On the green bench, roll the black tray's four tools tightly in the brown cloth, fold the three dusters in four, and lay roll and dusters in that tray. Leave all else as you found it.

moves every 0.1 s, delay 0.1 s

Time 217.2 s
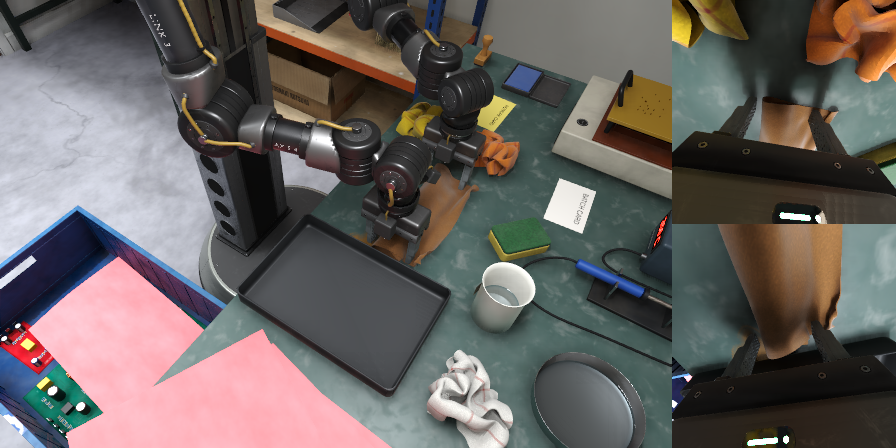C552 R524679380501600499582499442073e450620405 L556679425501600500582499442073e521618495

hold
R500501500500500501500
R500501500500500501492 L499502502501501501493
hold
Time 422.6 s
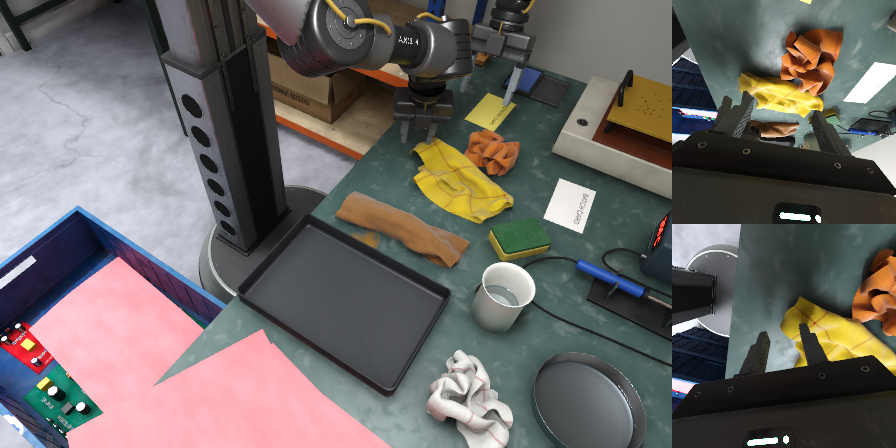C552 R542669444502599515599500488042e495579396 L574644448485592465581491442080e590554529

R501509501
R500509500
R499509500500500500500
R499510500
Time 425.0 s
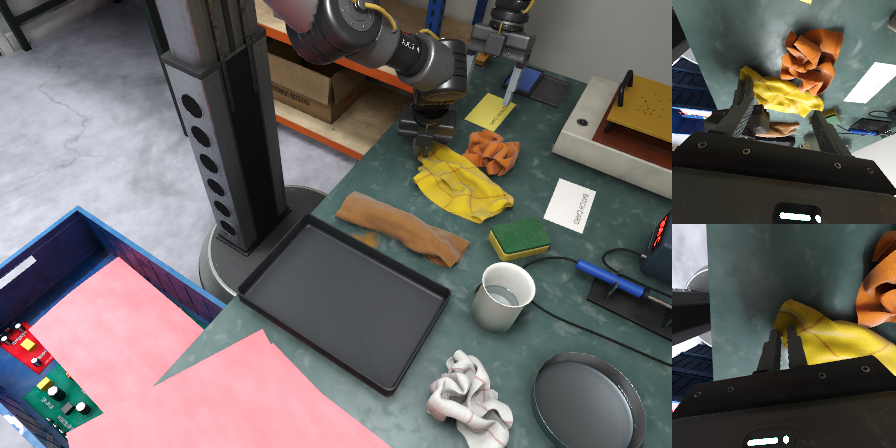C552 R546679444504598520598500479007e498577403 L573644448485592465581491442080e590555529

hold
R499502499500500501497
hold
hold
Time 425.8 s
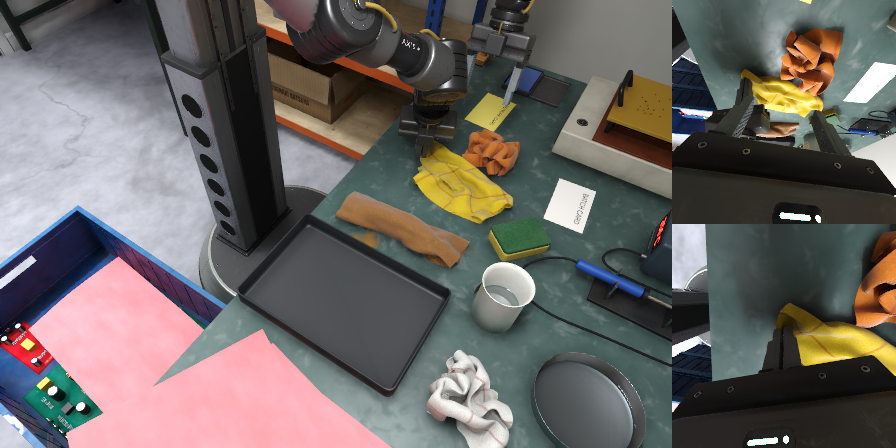C552 R546679444505598520598500479002e498577403 L573644448485592465581491442080e590555529

R498502499500500501504
hold
hold
hold
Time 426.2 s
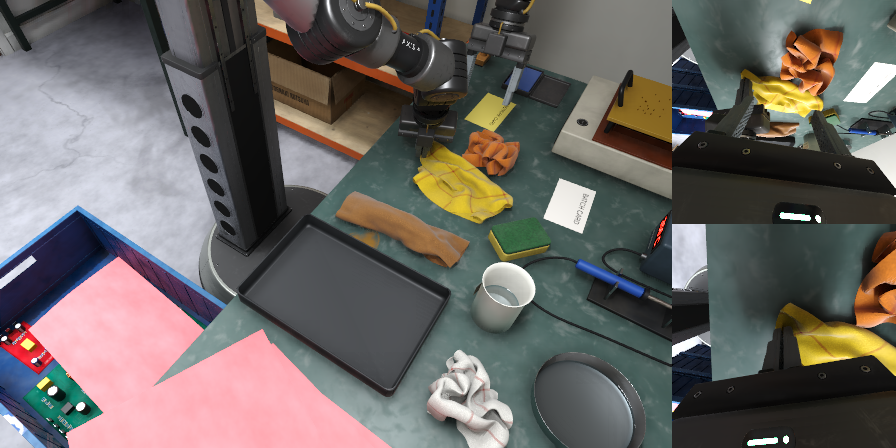C552 R546679444504598521598500479002e498577403 L573644448485592465581491442080e590555529

hold
R498496499499501500492
R498491498
R500487497499500501500
R501486497
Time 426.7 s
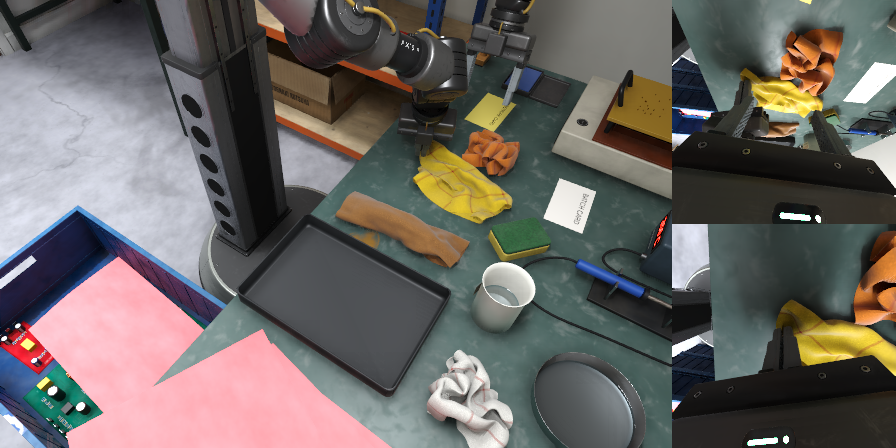C552 R546676443504598519598500478002e497577400 L574644448485592465581491442080e590555529

R500485496499500500500
R500485496499500500500
R500485496499500500500
R500485496499500501500
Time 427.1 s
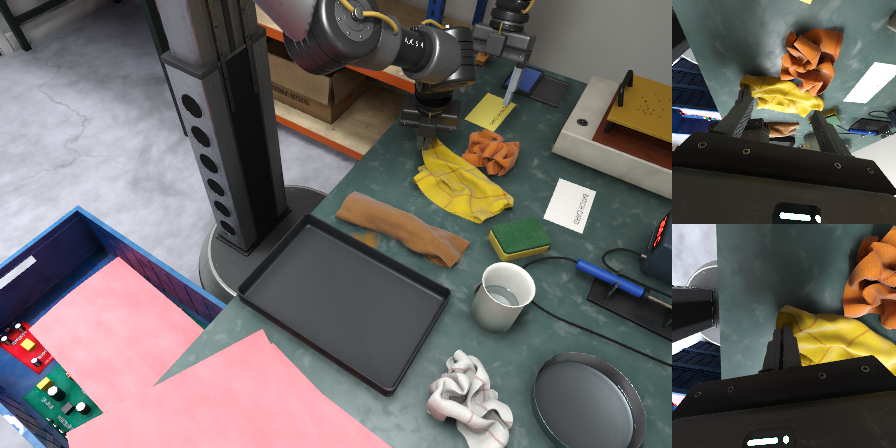C552 R546670442504598518598500479002e497576395 L574644448485592465581491442080e590555529

R500483495499501501500
R501482495498502500500
R501482494498503500500
R501482493499503501500
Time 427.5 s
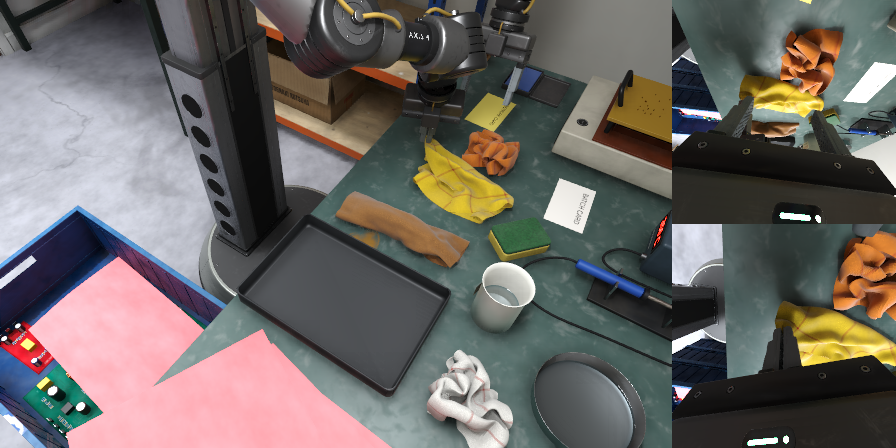C552 R546662440504599516597500477002e497575391 L574644448485592465581491442080e590555529

R501481492499503501500
R502480492499503501500
R502479492499504501500
R501479492499504501500
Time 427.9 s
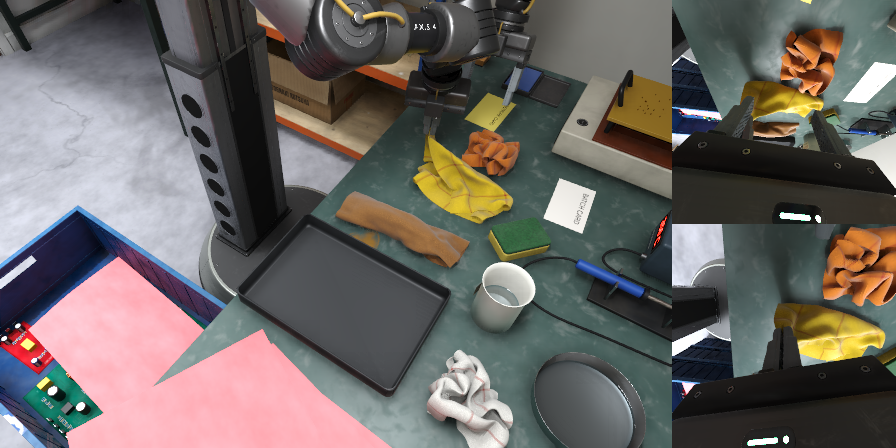C552 R547654436504599514596500472002e498573387 L574644448485592465581491442080e590555529

R501479491499503500500e507488489
R501479491499503500500e510484487
R501479491499503501500e511482488
R500479492499503501500e512482489
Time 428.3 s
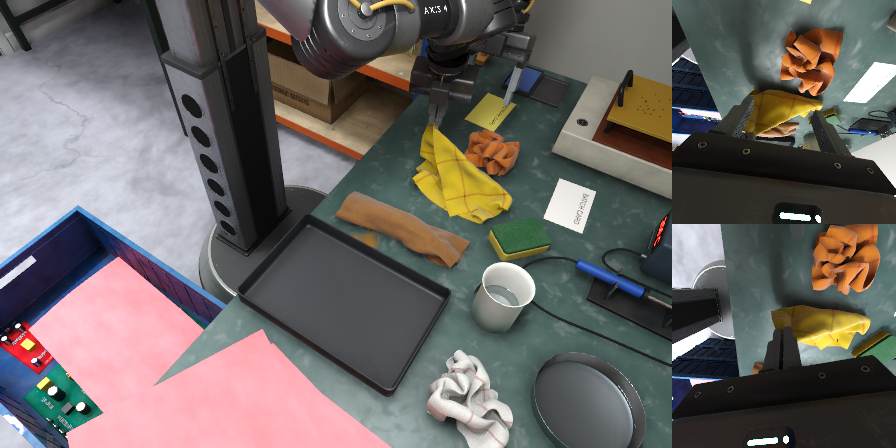C552 R547645433505599513594500467002e502567382 L574644448485592465581491442080e590554529

R500479492499503501500e511481488
R499480493499503501500e511481489
R499479493499503501500e511480489
R499480494499503500500e510480490
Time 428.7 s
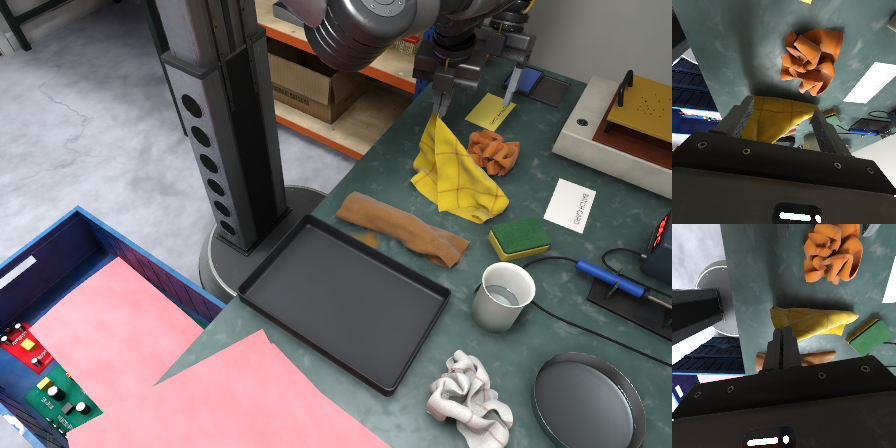C552 R547636429504599511593500463002e506559377 L574644448485592465581491442080e590555529

R499480494499503500500e509479490
R498480495500503501500e508479490
R497481495500503501500e508479490
R498481495500503500500e508478490
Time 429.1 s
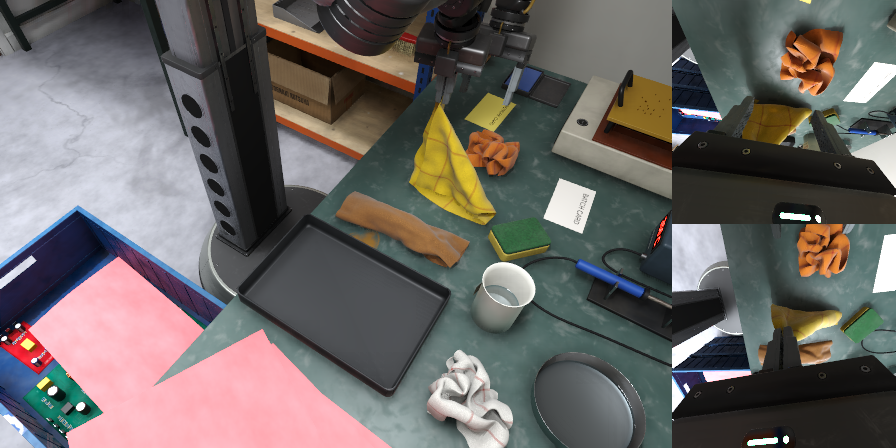C552 R547628427504599510591500459002e509552373 L574644448485592465581491442080e590554529

R498480495500503500500e508477491
R497480495500503501500e507476491
R497481495500503501500e507475492
R498482495500504500500e507474493
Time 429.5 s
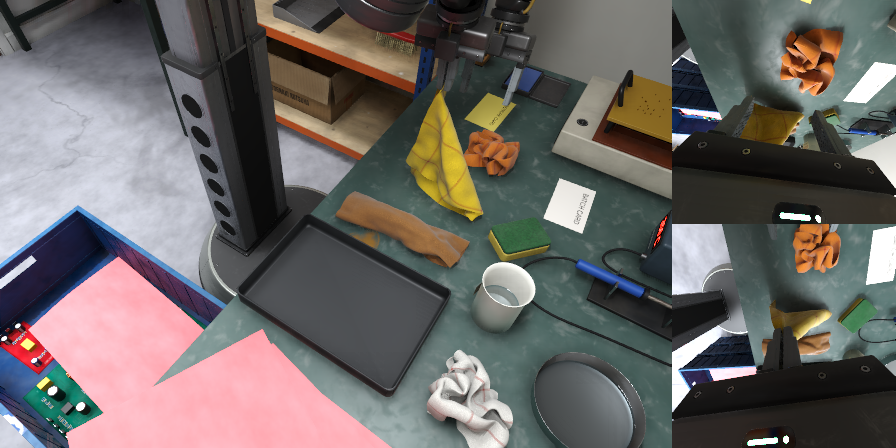C552 R545619425504599509589500454002e512540368 L574644448485592465581491442080e590554529

R498481495500504500500e506474493
R497481495500503501500e506473494
R497481495500503501500e505473494
R498481496500503500500e505473496
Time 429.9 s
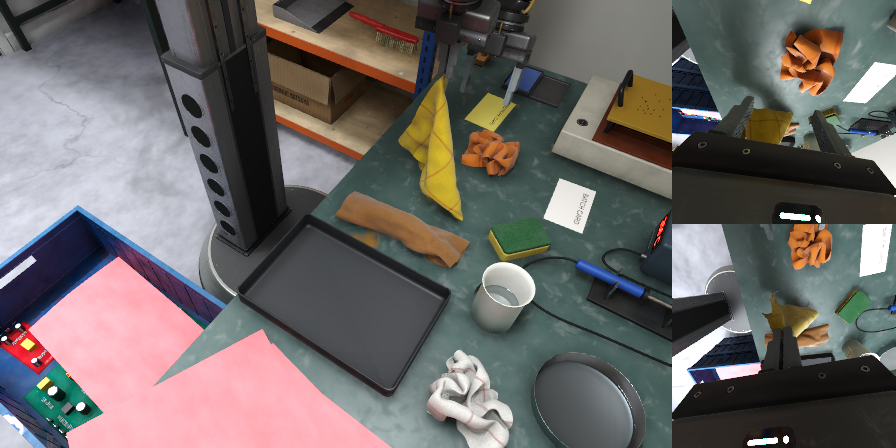C552 R545611423505600508587500450002e515528365 L573644448485592465581491442080e590555529

R498481496499503500500e504472496
R497482496500503500500e503472496
R497482496500503500500e502470496
R497482495500503501500e501470496
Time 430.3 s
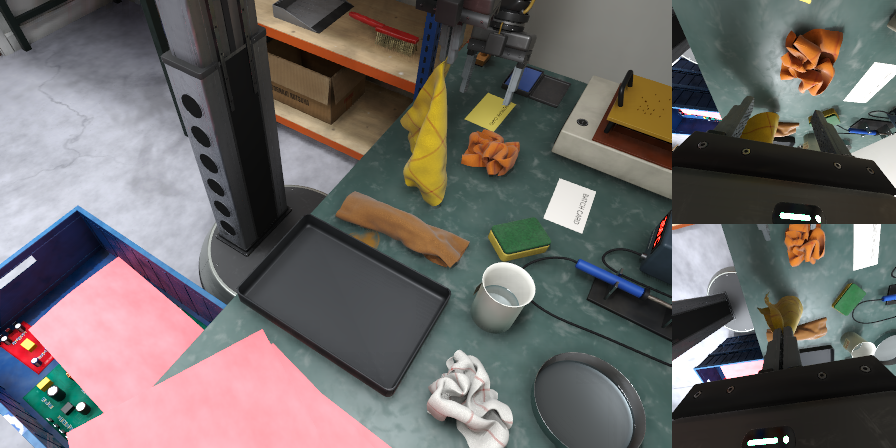C552 R543603421505600508584500446002e516516363 L574644448485592465581491442080e590554529

R497481496500503501500e501470498
R497483496500503500500e499473498
R499489498e499483500
hold
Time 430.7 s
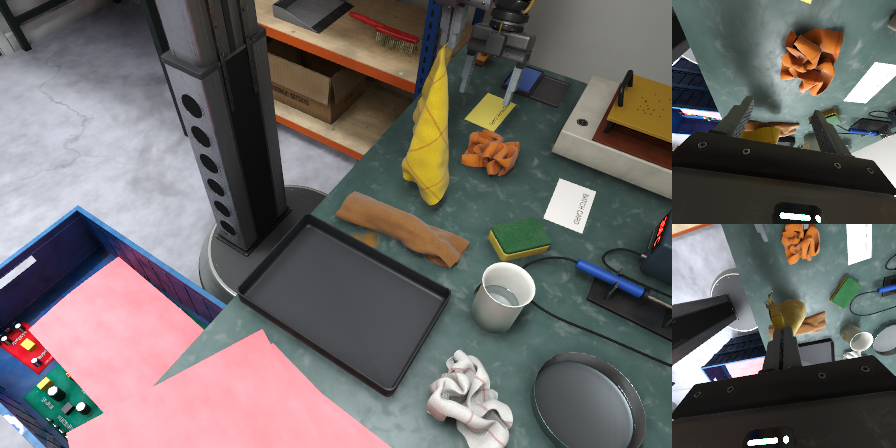C552 R542596419505600507582500443002e516507362 L574644448485592465581491442080e590554529

hold
hold
hold
hold
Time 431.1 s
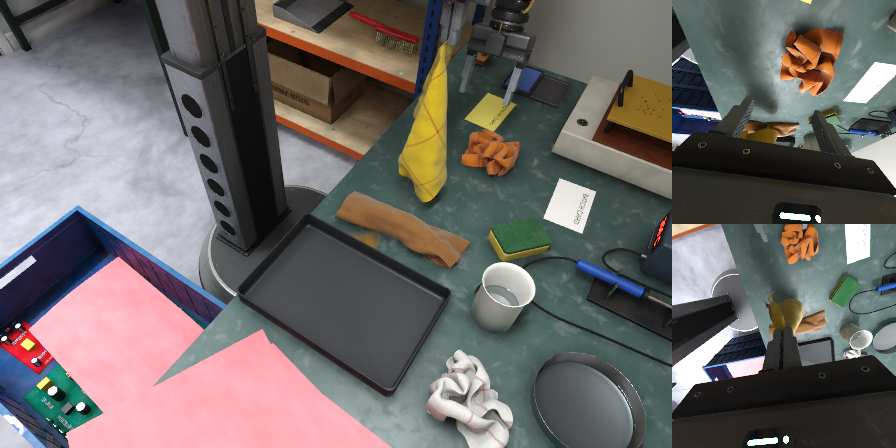C552 R542595419505600507582500442002e516505362 L574644448485592465581491442080e590554529

hold
hold
hold
hold
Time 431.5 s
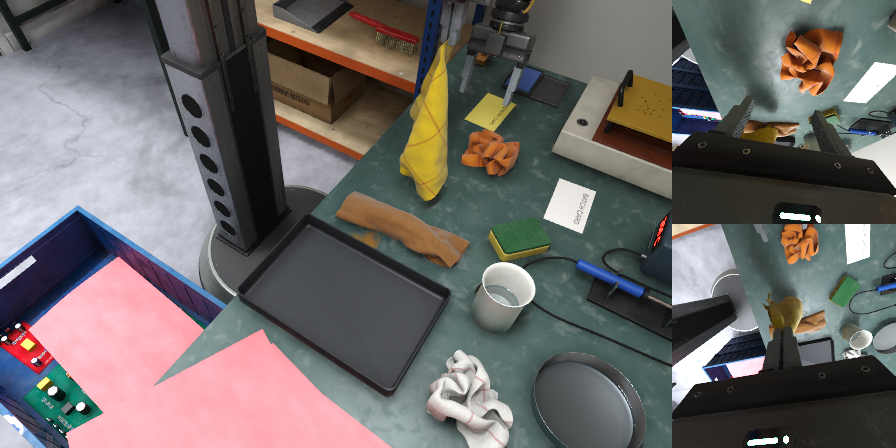C552 R542595419505600507582500442002e516505362 L573644448485592465581491442080e590554529

hold
hold
hold
hold
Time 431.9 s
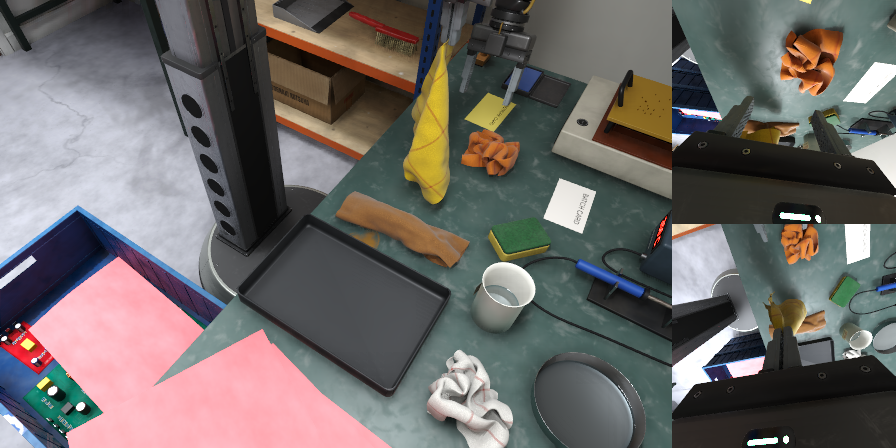C552 R542595419505600507582500442002e516505362 L574644448485592465581491442080e590554529

hold
hold
hold
hold
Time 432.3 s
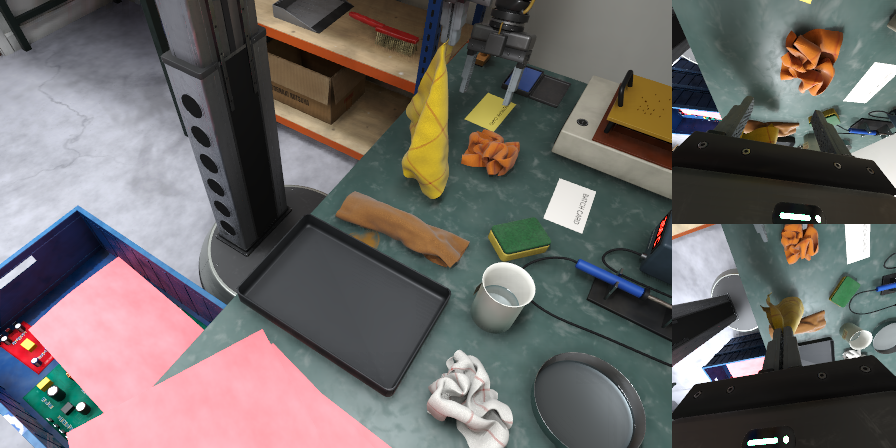C552 R542595419505600507582500442002e516505362 L574644448485592465581491442080e590554529

hold
hold
hold
hold
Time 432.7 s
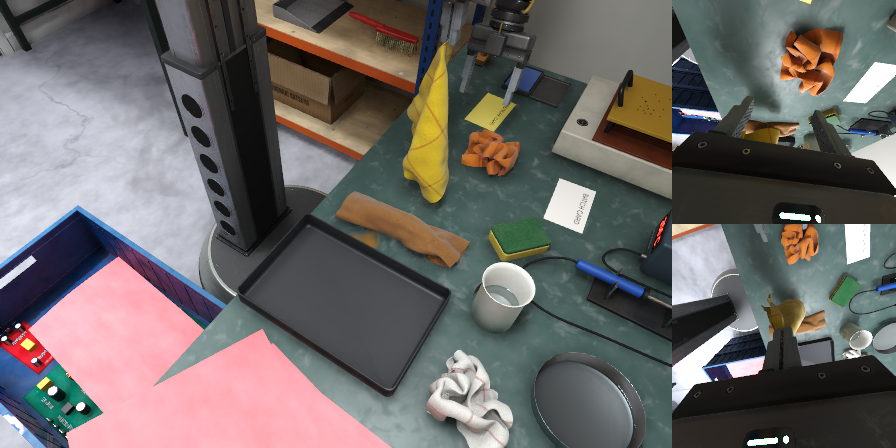C552 R542595419505600507582500442002e516505362 L574644448485592465581491442080e590554529

hold
hold
hold
hold
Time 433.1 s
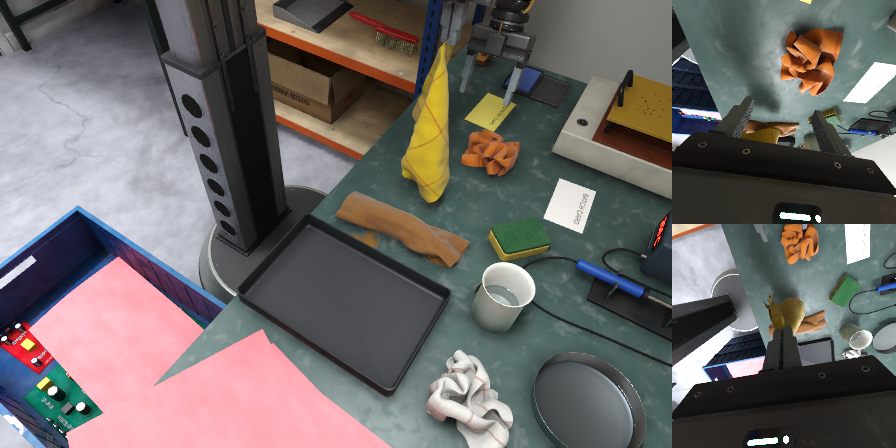C552 R542595419505600507582500442002e516505362 L574644448485592465581491442080e590554529

hold
hold
hold
hold
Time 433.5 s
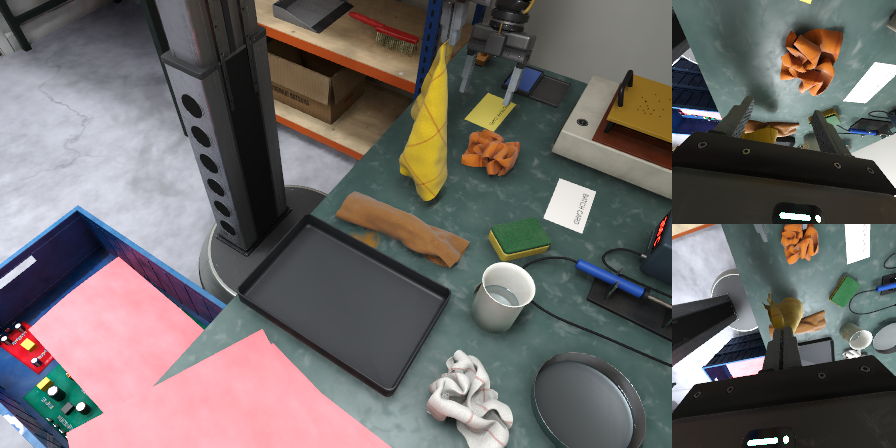C552 R542595419505600507582500442002e516505362 L574644448485592465581491442080e590554529

hold
hold
hold
hold
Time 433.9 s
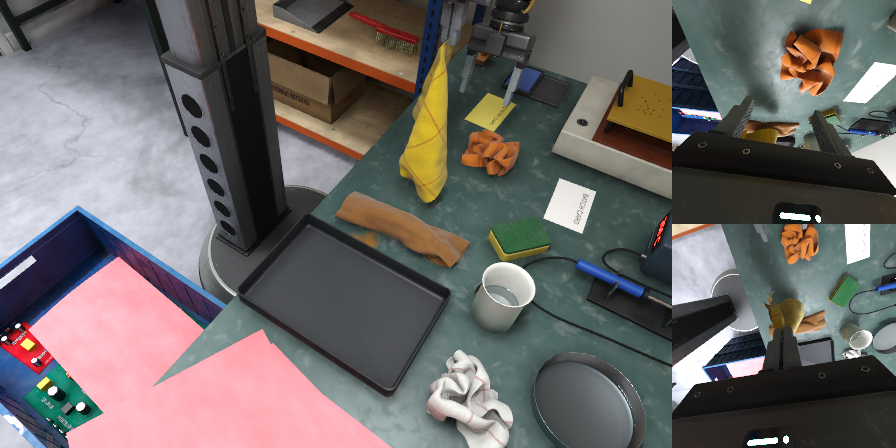C552 R542595419505600507582500442002e516505362 L574644448485592465581491442080e590554529

hold
hold
hold
hold
